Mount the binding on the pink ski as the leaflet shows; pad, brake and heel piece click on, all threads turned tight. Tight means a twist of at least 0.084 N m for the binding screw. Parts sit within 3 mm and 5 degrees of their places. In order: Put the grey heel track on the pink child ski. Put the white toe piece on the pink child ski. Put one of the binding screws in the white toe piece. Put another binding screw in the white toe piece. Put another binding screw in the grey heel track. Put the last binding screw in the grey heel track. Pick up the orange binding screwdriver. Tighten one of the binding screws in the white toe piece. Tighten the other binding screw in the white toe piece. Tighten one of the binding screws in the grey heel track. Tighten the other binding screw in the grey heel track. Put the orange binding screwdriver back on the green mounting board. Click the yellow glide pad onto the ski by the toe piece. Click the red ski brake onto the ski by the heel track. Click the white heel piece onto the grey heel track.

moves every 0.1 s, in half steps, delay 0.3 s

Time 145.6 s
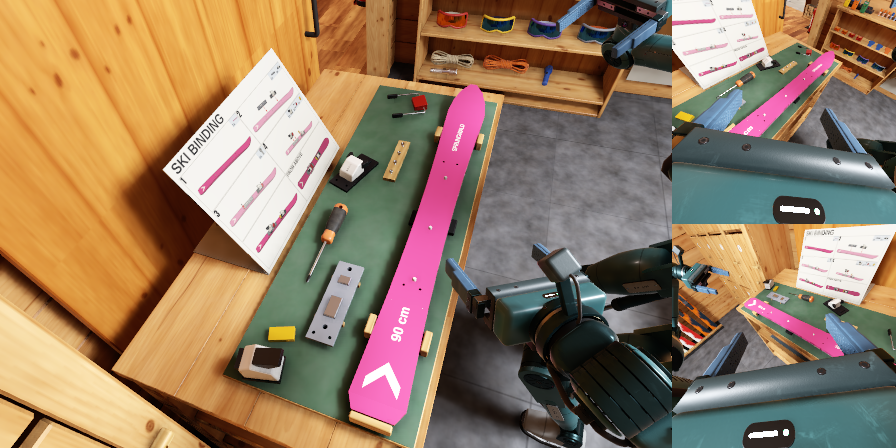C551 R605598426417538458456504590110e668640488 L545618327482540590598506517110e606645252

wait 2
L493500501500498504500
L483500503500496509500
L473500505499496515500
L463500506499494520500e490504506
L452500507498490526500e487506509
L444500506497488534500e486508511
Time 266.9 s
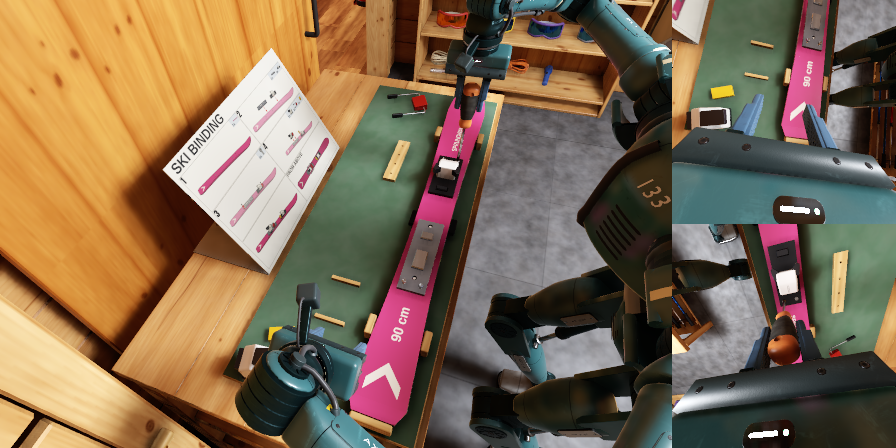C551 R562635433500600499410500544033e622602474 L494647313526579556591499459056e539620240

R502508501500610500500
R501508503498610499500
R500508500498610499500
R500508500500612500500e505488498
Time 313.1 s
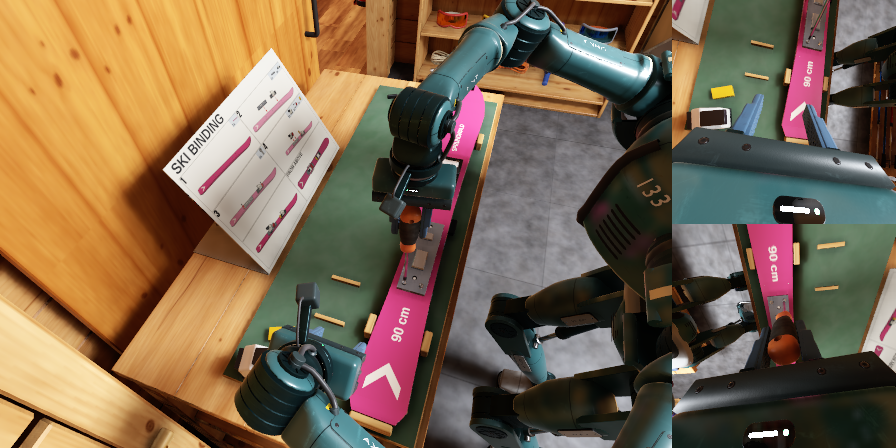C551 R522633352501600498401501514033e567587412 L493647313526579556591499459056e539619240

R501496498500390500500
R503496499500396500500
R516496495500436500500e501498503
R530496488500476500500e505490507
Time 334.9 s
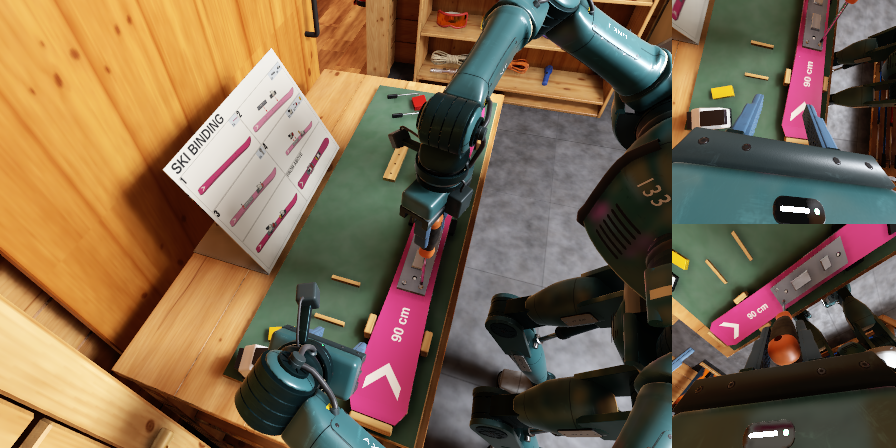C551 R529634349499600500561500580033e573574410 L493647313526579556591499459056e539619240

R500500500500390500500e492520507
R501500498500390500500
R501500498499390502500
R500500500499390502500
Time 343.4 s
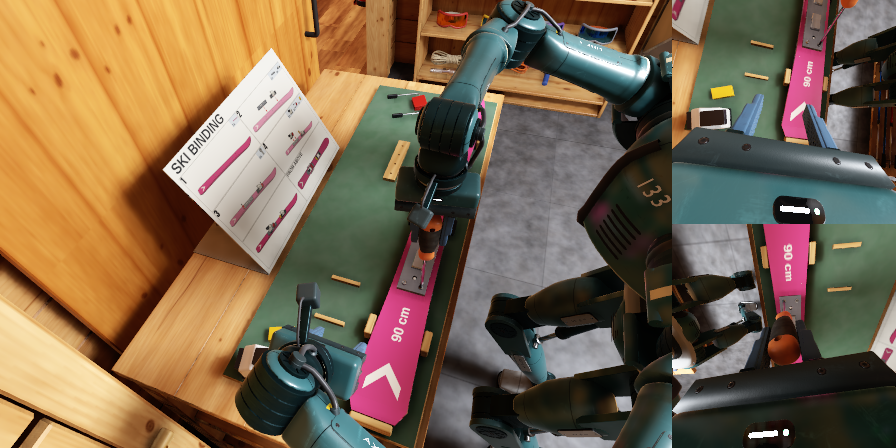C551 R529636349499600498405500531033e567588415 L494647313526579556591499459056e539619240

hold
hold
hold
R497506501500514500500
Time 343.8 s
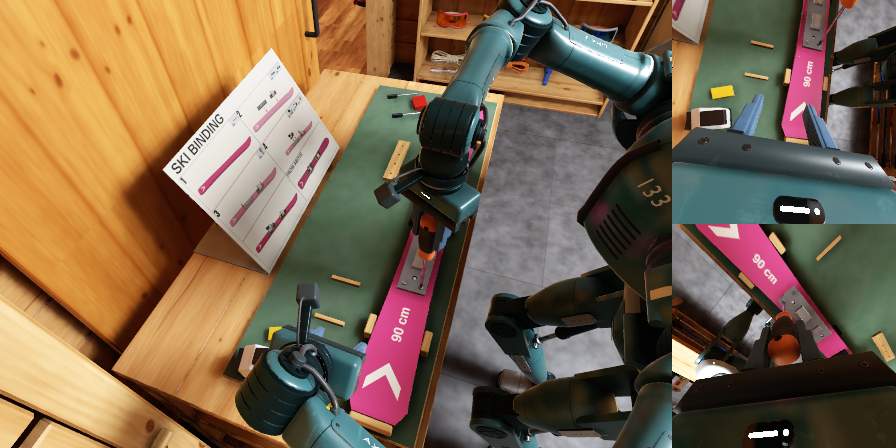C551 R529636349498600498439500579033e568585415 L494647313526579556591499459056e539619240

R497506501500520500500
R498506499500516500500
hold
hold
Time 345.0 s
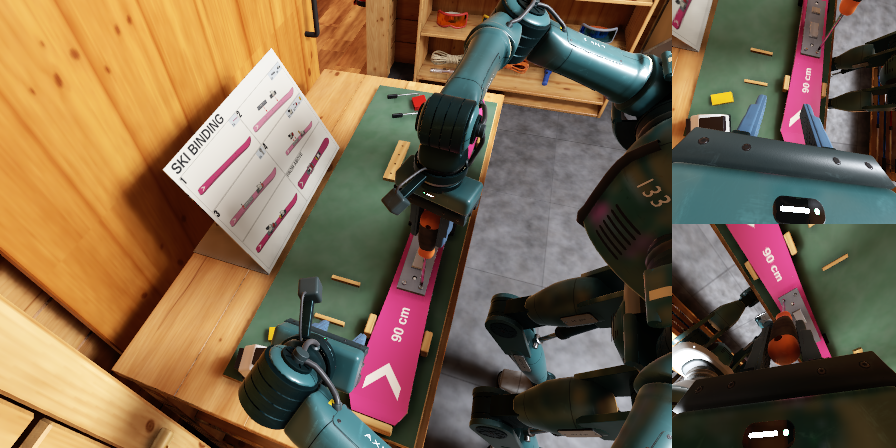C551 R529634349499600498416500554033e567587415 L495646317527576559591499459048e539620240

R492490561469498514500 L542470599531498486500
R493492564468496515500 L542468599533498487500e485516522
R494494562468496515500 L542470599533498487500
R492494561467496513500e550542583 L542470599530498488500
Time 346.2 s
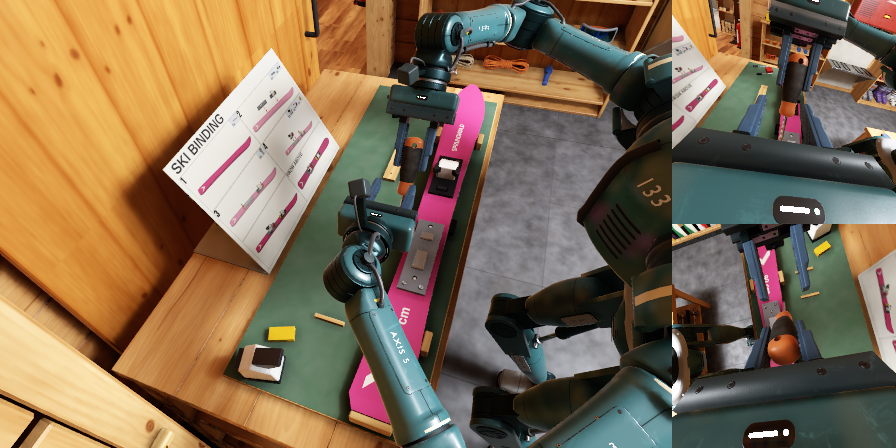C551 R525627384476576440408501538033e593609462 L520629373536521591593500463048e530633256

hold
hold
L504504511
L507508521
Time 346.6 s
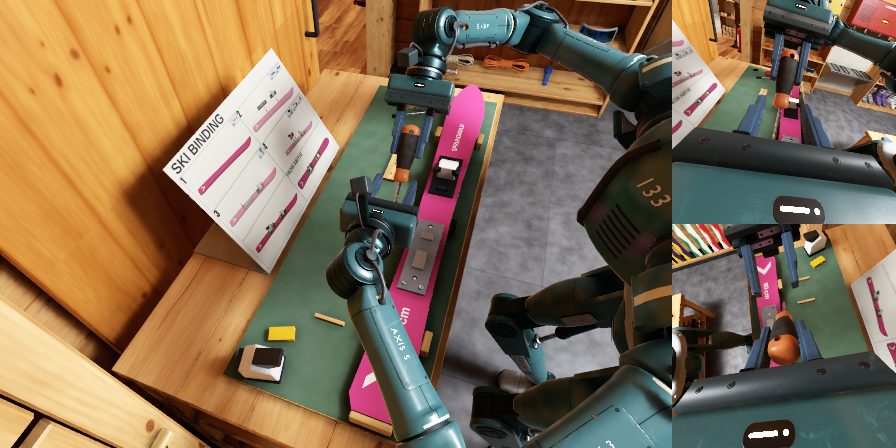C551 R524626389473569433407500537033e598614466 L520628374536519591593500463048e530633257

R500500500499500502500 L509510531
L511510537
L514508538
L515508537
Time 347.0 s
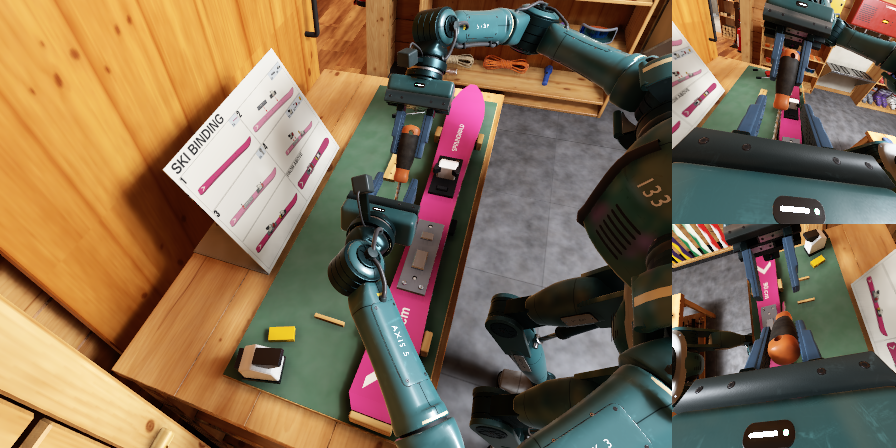C551 R524626389473569433407500537033e598613466 L521629376536519591593500463048e529634258

L513506533
L509506527
L506502514
R500500500 L503500504
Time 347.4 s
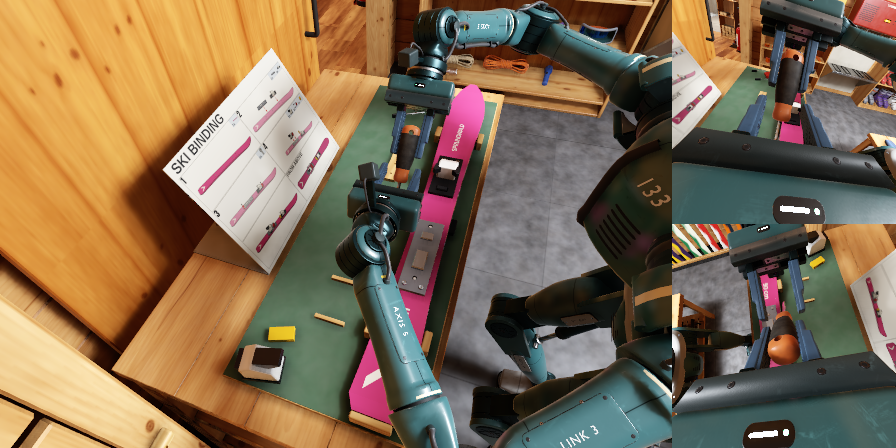C551 R524626389473569433407500537033e598614466 L524631385536519591593500463048e526635264

hold
L500500500502500501460
L500500500502500501460
L500500500500500500460
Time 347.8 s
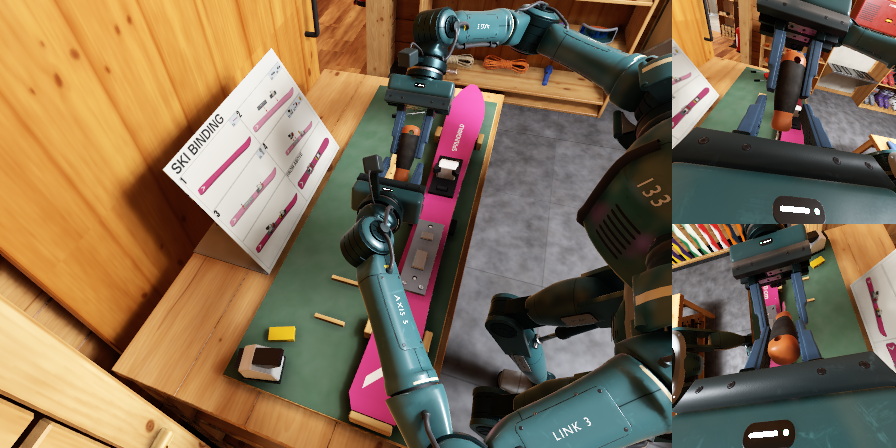C551 R524626389473569433407500537033e598614466 L525632388536519591593500463048e525635267

L500500500500500500465
hold
hold
hold
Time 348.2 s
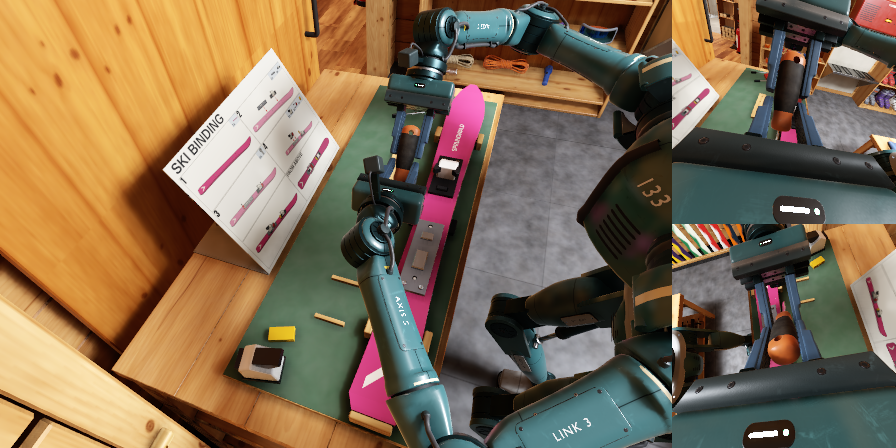C551 R524626389473569433407500537033e598614466 L525632388536519591593501463031e525636267

hold
R500500500498500499519
L500500500500498500500
hold
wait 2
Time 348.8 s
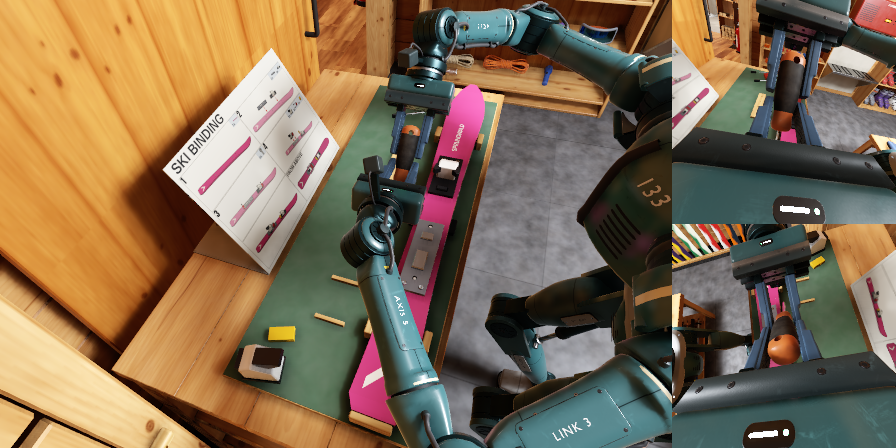C551 R524626389473569433407500537038e598614466 L525632388536519591593500463030e525636267

hold
R504494506
R507482517
R512468530
R517458542
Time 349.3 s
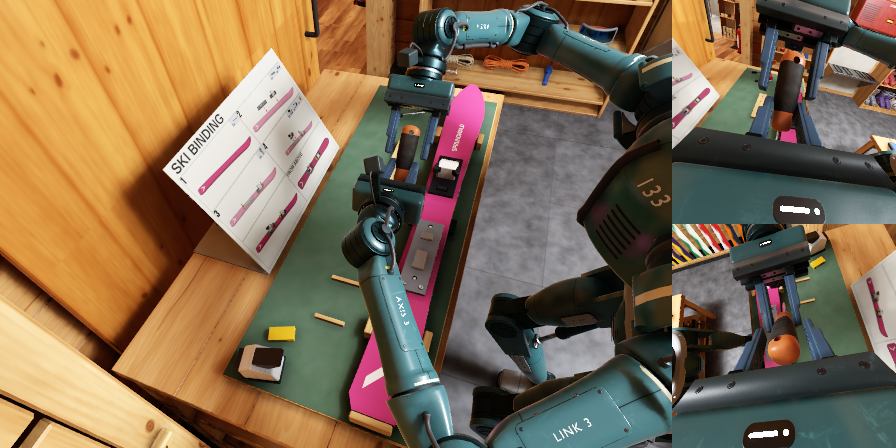C551 R524626389473569432407500537052e598614466 L525632388536519592593500464030e526636267

R523466558503506499500
R526490573504516497500
R528514583502522496500 L493506501497500501500
R529532586502526496500 L482520505489500504500
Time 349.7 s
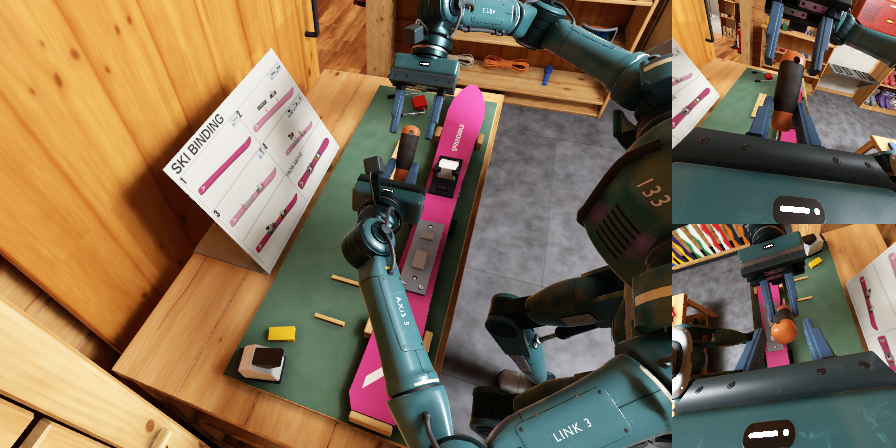C551 R527619397473569433407500537052e601612468 L525632388536519592593500464030e526636267

R529542590504530497500 L466538505481500506500
R530546588504530497500 L453556506475500510500e486474524
R527546589504530497500 L441566506471500514500
R529548590504530496500 L438570507468500515500
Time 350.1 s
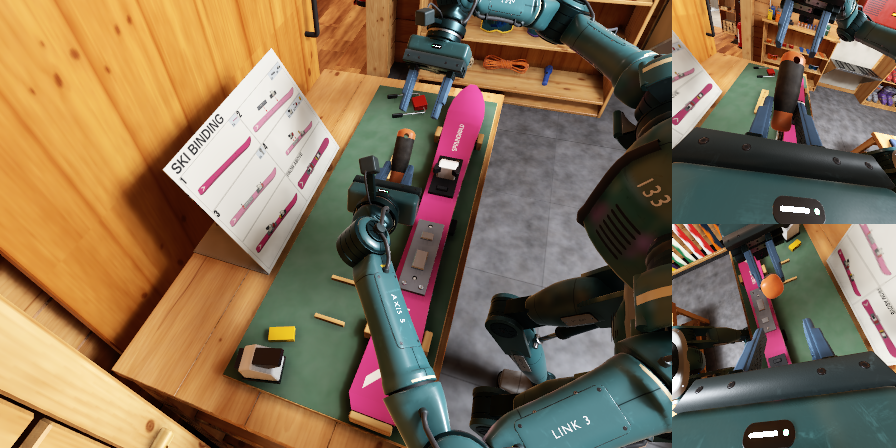C551 R533623415463571440415501553052e615613474 L522635389535524590593500464030e525635267

R531548591504530496500 L437572506466500514500
R531546591504530497500 L437570506466500514500
R528546588504530497500 L437570506466500514500
R527546585503528495500 L437572505466500514500
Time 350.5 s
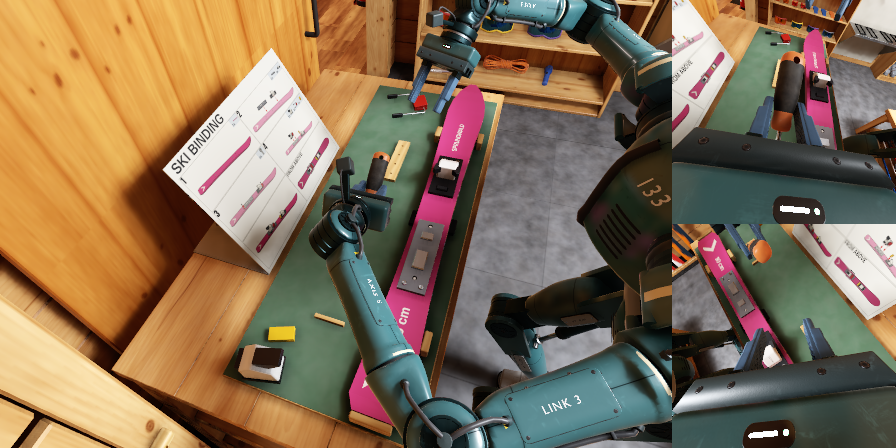C551 R539633435452573451430501571052e633616477 L510649390532547582593501463030e522630274

R524538572502524496500 L437572505467500513500
R520528554503518499500 L440572504469498514500
R512516530503512499500 L456562503477498511500
R505506513 L477550502488500507500
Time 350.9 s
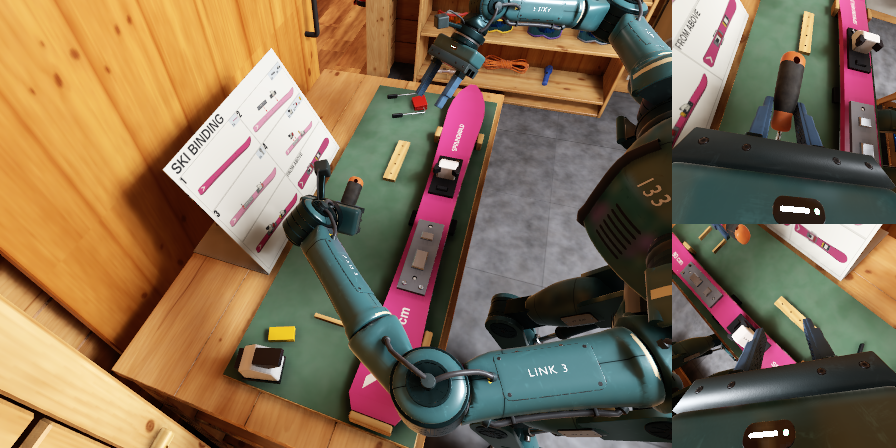C551 R545643453445575464447502585052e648617476 L496665391527569568592501462030e519627287

L491534500
L498514499499500502500
hold
hold
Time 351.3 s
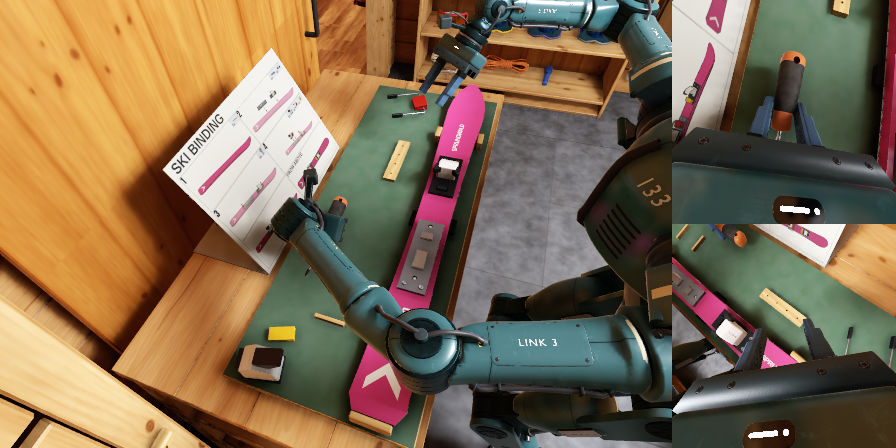C551 R547646459443576469453501588052e653616476 L488677392522579557592502462030e519627299

hold
L500506500
L500512500498498499500
L500516500
L501516498499500497500
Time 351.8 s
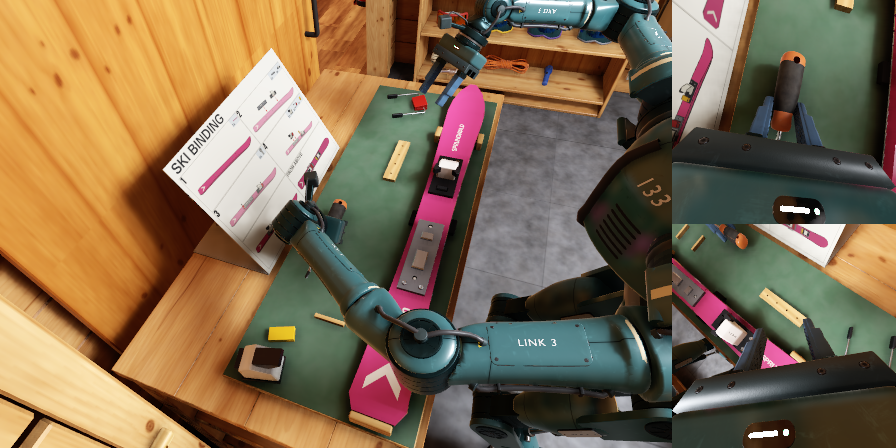C551 R547646459443576469453501588052e653616476 L488678392522579557592502462030e519627299

L501510498
hold
hold
L500500500
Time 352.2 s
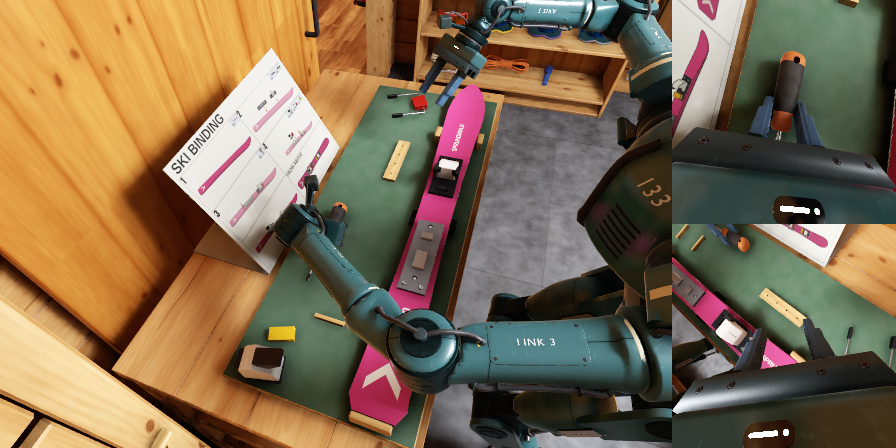C551 R547646459443576469453501588052e653616476 L488681392522580556593501462030e520629300

hold
L500500500500500500512
hold
hold
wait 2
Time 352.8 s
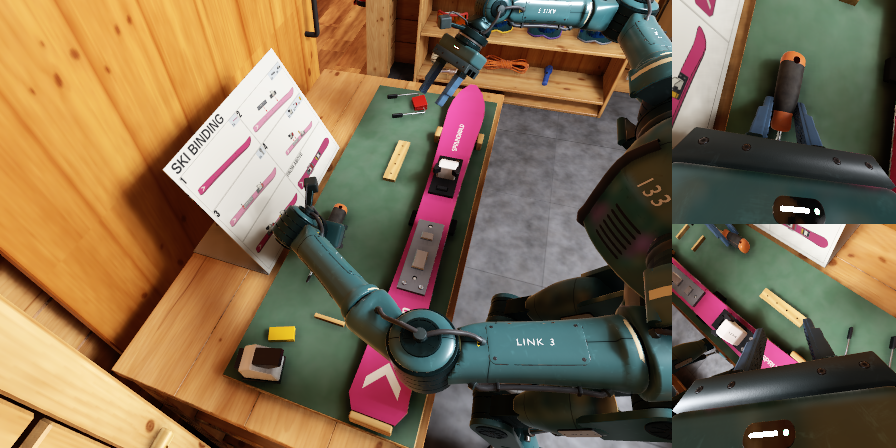C551 R547646459443576469453501588052e653616476 L488682391523580556593500462032e520629300

hold
L497486496
L495472488500498500521
L487464467497496501500
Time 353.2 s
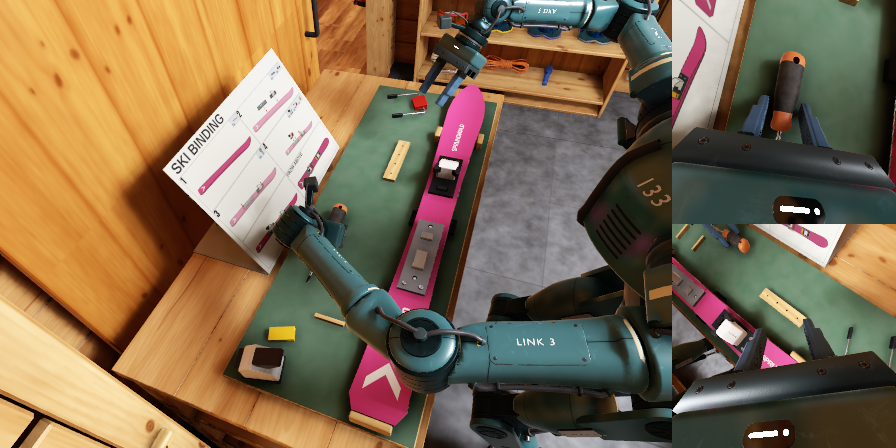C551 R547646459443576469453501588052e653616476 L488682392523580556593500462042e520629300

L478468445493492501500
L470476425487488503500
L466486416486486502500
L464492411486484502500
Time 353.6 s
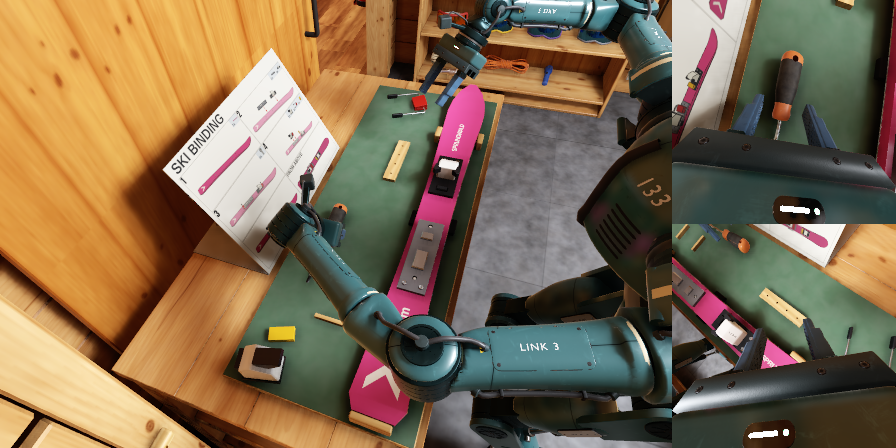C551 R547646459443576469453501588052e653616476 L486676387521580556593500464060e519626297

L463496408486484502500e506476443
L464496406486484502500
L464496406486484502500
L462498405483482503500
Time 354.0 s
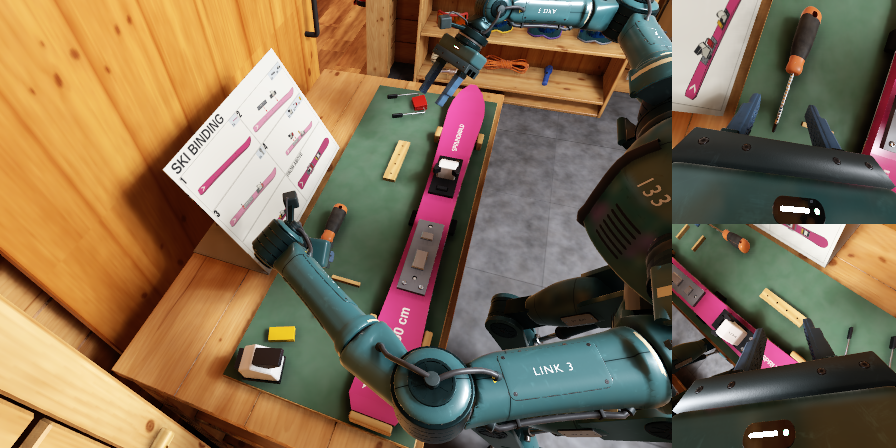C551 R547646459443576469453501588052e653616476 L478673368513586549597499475063e519622285

L463498408483484503500
L466500412486484502500
L470506421487486503500
L479514447490490502500
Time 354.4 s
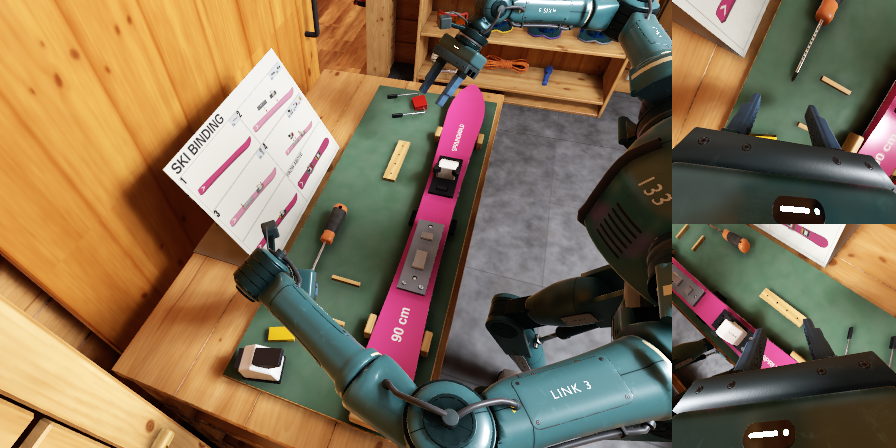C551 R547646459443576469453501588052e653616476 L471672348506591540599499488063e521618274

L490520475
L495514491
hold
L500500500
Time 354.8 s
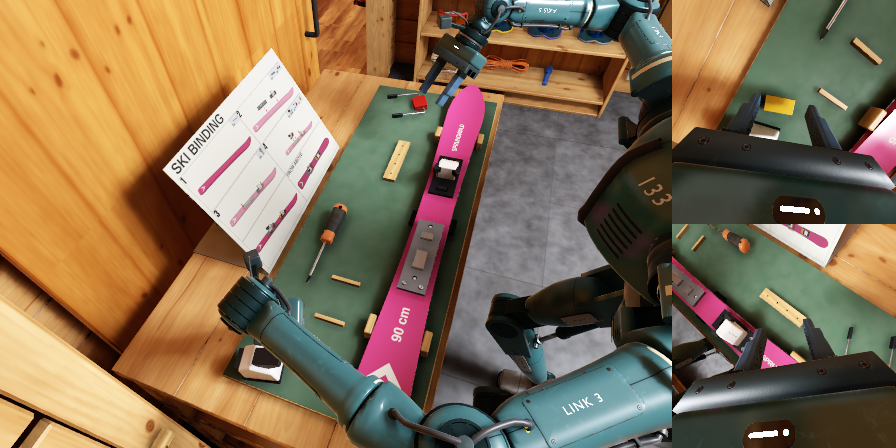C551 R547646459443576469453501588052e653616476 L465674334501594533600500497063e522616268

hold
L500500500
hold
L499506502500498500500
L497520505
L497530505497498501500
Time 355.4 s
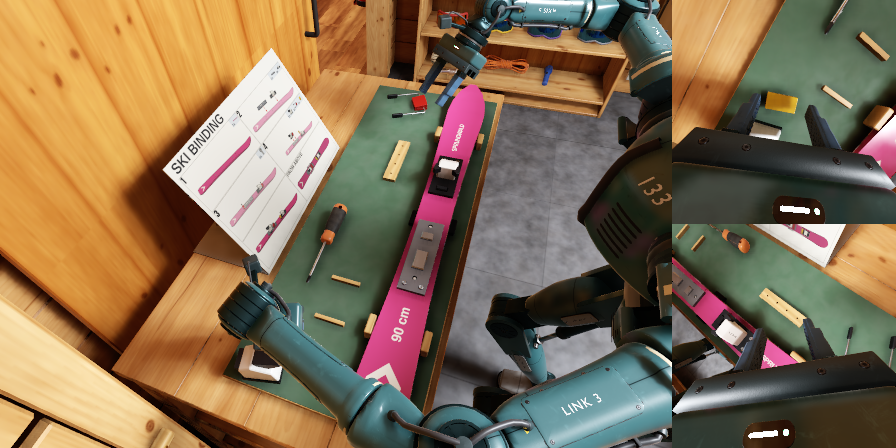C551 R547646459443576469453501588052e653616476 L465676333502594533600499497063e522617268

L497534505
L500526504
hold
L500502500
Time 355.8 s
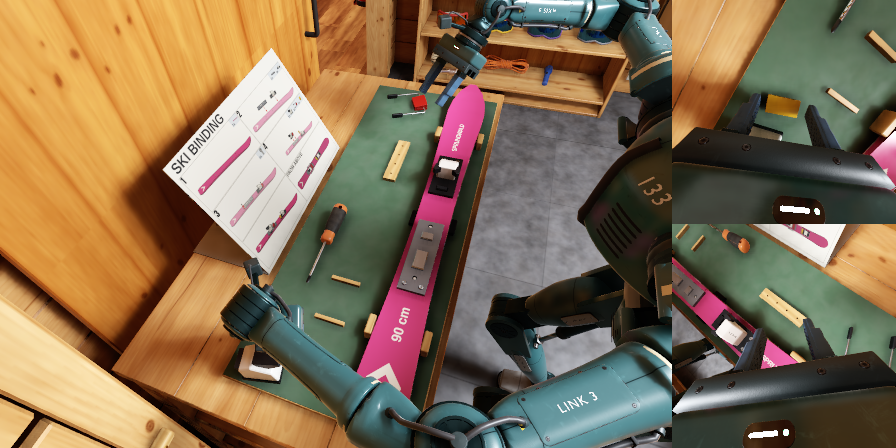C551 R547646459443576469453501588052e653616476 L464680334501595532600500498063e522618269

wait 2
L500500500500500500460
L500500500500500500460
L500500500500500500460
L500500500500500500460
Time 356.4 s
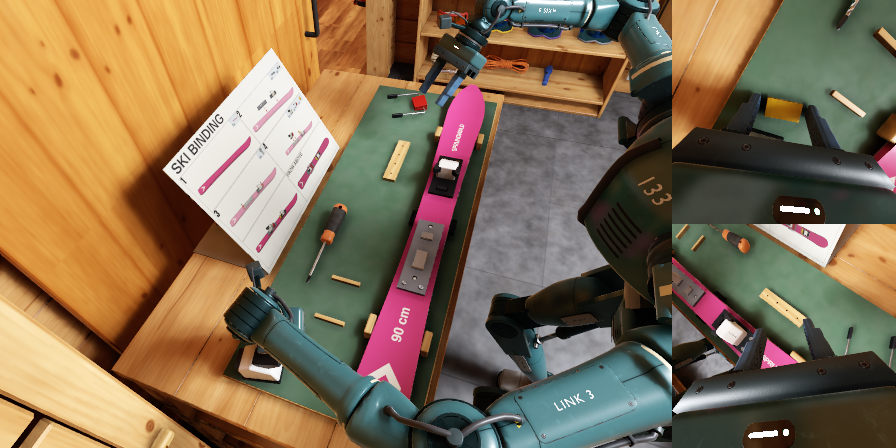C551 R547646459443576469453501588052e653616476 L464682334501595532600500498063e522620270

L500500500500500500490
L500500500500500500490
L500500500500500500490
hold
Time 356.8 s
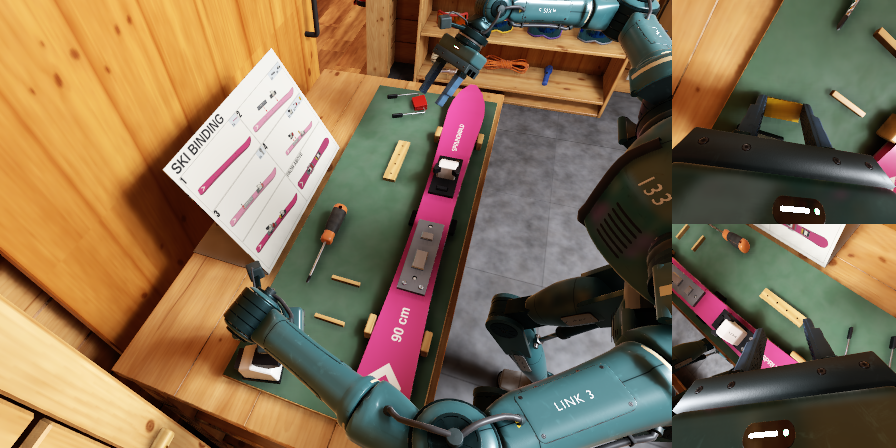C551 R547646459443576469453501588052e653616476 L464682334501595532600500498047e522620270

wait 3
L504484502
L510468507
L531462529500504500500
L553468551500506500500e499478497
L566478564500508500500e499482502
L574484568501508498500e498486508
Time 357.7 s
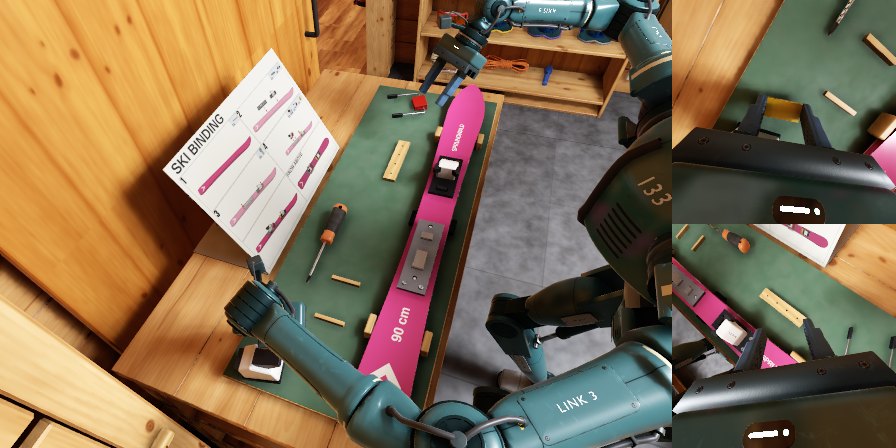C551 R547646459443576469453501588052e653616476 L466678335500595532600500498047e522618269

L577486569501510498500
L578488572500510500500
L579490575500510500500
L581492576500510500500
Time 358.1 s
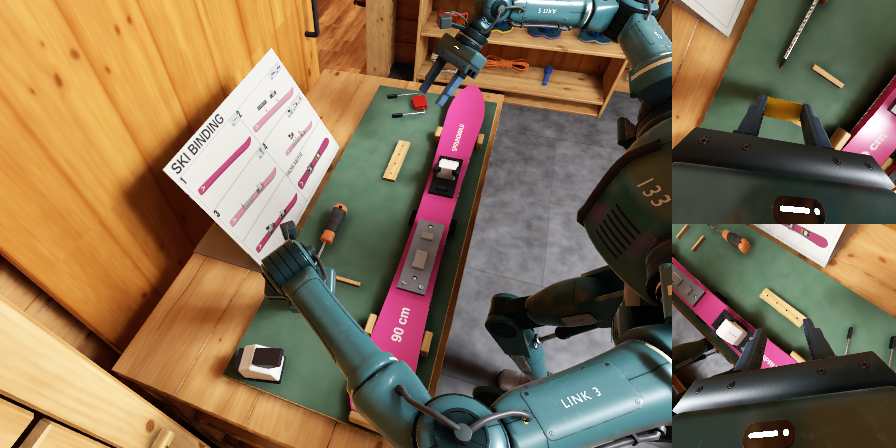C551 R547646459443576469453501588052e653616476 L481674349503595532600500492047e522615269

L580492573500510500500
L580492573501510498500
L579490575501510498500e493488555
L579490575500510500500e495486560
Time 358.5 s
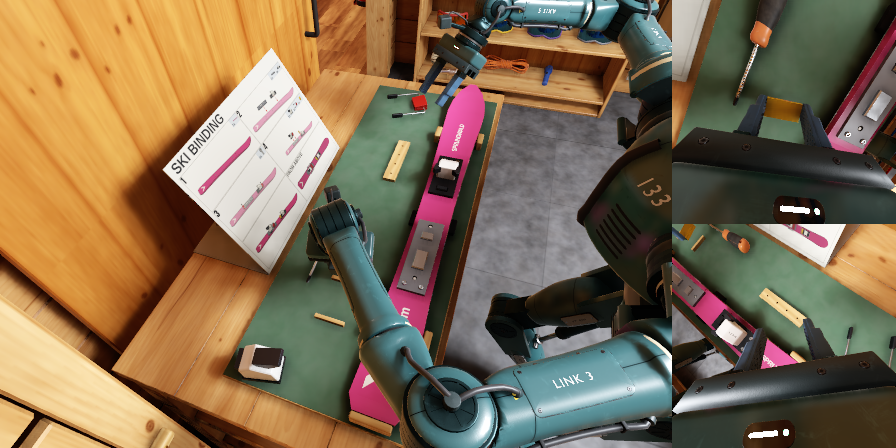C551 R547646459443576469453501588052e653616476 L498672365505595531599500485047e520613276

L580492573500508500500e498486564
L582492574500510500500
L580492573500510500500
L581492576502510501500
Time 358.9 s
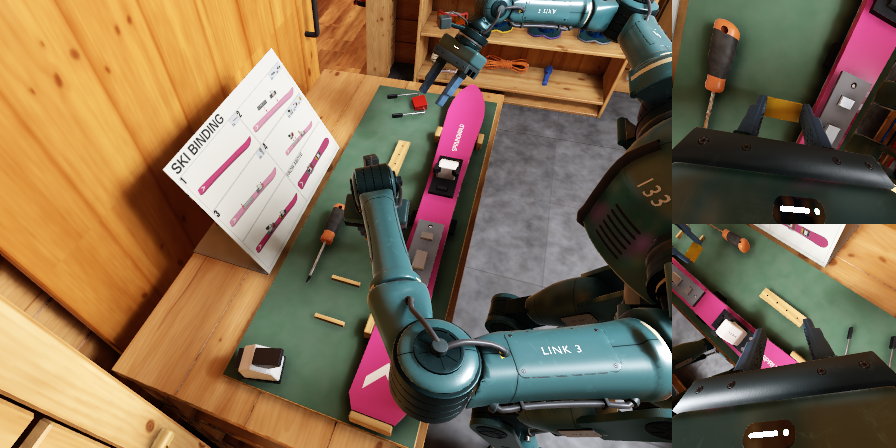C551 R547646459443576469453501588052e653617476 L515670381507595531597500478047e518611288

L582492574502510501500
L582492574500510500500
L578496572501508498500
L572500567501508498500
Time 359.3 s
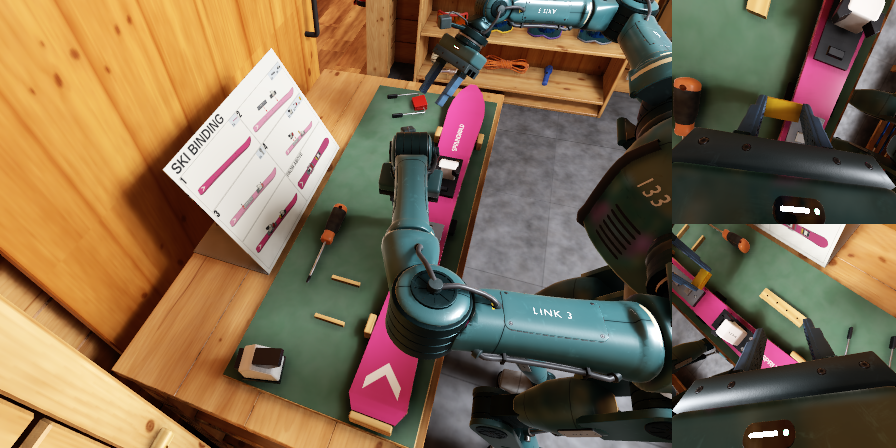C551 R547646459443576469453501588052e653617476 L532668397509595530596500471047e519609304

L551510545500506500500
L528516525
L511512510502502501500
hold
